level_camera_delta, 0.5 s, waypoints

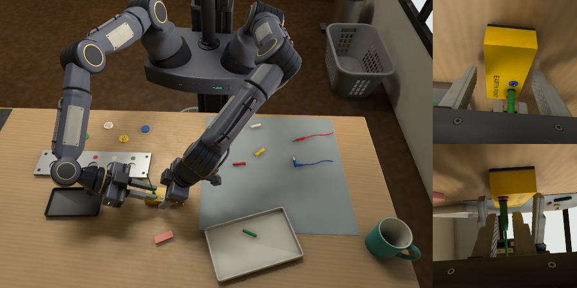R -182 772 397, 87 49 1, -1 0 100, 17. L -148 798 405, -50 87 3, -6 0 -100, 64. Camera 825, 0 81 59, 100 0 0

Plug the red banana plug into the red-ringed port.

R462454500501501524540 L553455508500496500460
